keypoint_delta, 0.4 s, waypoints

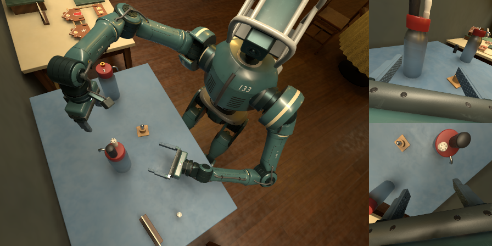R -220 566 299, 0 100 0, -12 0 -99, 88. L -3 760 226, -95 8 31, 32 1 95, 110. Base. Camera 1768, 13 88 46, 99 -15 0

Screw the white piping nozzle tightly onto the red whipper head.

R500500500 L500500500 B510516529
